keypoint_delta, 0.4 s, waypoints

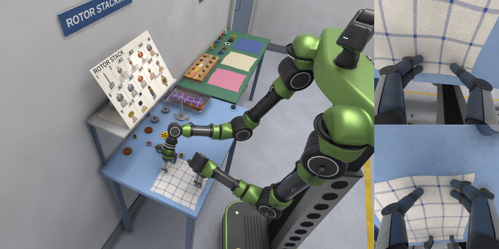R -72 1135 828, 1 100 2, 43 -2 90, 52, tips 0 -35 146, 12 35 147, -12 35 147. L 103 1135 742, -1 100 -2, 44 3 90, 53, tips 0 35 146, 12 -34 147, -12 -34 147. Base. Camera 1153, 2 70 71, 100 -2 0

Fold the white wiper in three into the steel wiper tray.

R500506500498500496502500504t500500500i500500500m500500500 L500506500502500504498500496i500500500m500501500 B500500500
